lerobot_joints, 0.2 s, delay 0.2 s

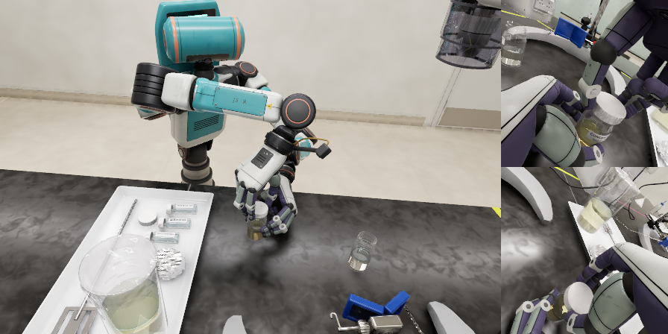R joints 134 22 -121 69 93 -109 124, 644 -238 89, 0 -1 -100, -2 -100 1, 40, tips 15 17 122, 24 71 123, 6 72 123, -9 31 78, -18 32 70. L joints 75 6 -56 86 40 -47 91, 647 -230 36, -1 -91 -42, -100 1 0, 37, tips 16 -17 122, 24 -69 123, 6 -70 123, -8 -28 67, -17 -30 58. Torso joints 226. Camera 996 -593 557, -59 55 -58, 66 75 4
{"right_j1.pos": 133.6, "right_j2.pos": 22.5, "right_j3.pos": -120.6, "right_j4.pos": 68.9, "right_j5.pos": 93.3, "right_j6.pos": -109.2, "right_j7.pos": 124.0, "right_grip.pos": 43, "right_thumb_x.pos": 15.0, "right_thumb_y.pos": 16.5, "right_thumb_z.pos": 122.2, "right_index_x.pos": 23.8, "right_index_y.pos": 70.7, "right_index_z.pos": 123.0, "right_middle_x.pos": 6.2, "right_middle_y.pos": 71.5, "right_middle_z.pos": 123.0, "right_ring_x.pos": -8.7, "right_ring_y.pos": 31.2, "right_ring_z.pos": 77.8, "right_little_x.pos": -18.3, "right_little_y.pos": 32.0, "right_little_z.pos": 69.8, "left_j1.pos": 74.8, "left_j2.pos": 5.6, "left_j3.pos": -56.1, "left_j4.pos": 85.6, "left_j5.pos": 40.2, "left_j6.pos": -47.0, "left_j7.pos": 91.4, "left_grip.pos": 39, "left_thumb_x.pos": 15.6, "left_thumb_y.pos": -17.5, "left_thumb_z.pos": 121.9, "left_index_x.pos": 23.6, "left_index_y.pos": -68.8, "left_index_z.pos": 122.8, "left_middle_x.pos": 6.2, "left_middle_y.pos": -69.5, "left_middle_z.pos": 122.9, "left_ring_x.pos": -8.3, "left_ring_y.pos": -28.1, "left_ring_z.pos": 67.5, "left_little_x.pos": -16.6, "left_little_y.pos": -30.3, "left_little_z.pos": 58.2, "t1.pos": 225.8}

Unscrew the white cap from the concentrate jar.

{"right_j1.pos": 134.0, "right_j2.pos": 23.5, "right_j3.pos": -120.2, "right_j4.pos": 71.0, "right_j5.pos": 92.1, "right_j6.pos": -107.8, "right_j7.pos": 121.8, "right_grip.pos": 23, "right_thumb_x.pos": 16.0, "right_thumb_y.pos": 33.5, "right_thumb_z.pos": 118.2, "right_index_x.pos": 22.8, "right_index_y.pos": 60.7, "right_index_z.pos": 121.0, "right_middle_x.pos": 6.2, "right_middle_y.pos": 61.5, "right_middle_z.pos": 120.0, "right_ring_x.pos": -8.5, "right_ring_y.pos": 29.5, "right_ring_z.pos": 71.1, "right_little_x.pos": -15.7, "right_little_y.pos": 31.2, "right_little_z.pos": 62.7, "left_j1.pos": 74.7, "left_j2.pos": 5.6, "left_j3.pos": -56.1, "left_j4.pos": 85.6, "left_j5.pos": 40.1, "left_j6.pos": -47.0, "left_j7.pos": 91.4, "left_grip.pos": 24, "left_thumb_x.pos": 16.6, "left_thumb_y.pos": -38.7, "left_thumb_z.pos": 116.8, "left_index_x.pos": 22.4, "left_index_y.pos": -58.8, "left_index_z.pos": 120.9, "left_middle_x.pos": 6.3, "left_middle_y.pos": -58.3, "left_middle_z.pos": 119.7, "left_ring_x.pos": -8.3, "left_ring_y.pos": -28.4, "left_ring_z.pos": 64.7, "left_little_x.pos": -16.6, "left_little_y.pos": -31.3, "left_little_z.pos": 57.2, "t1.pos": 225.8}
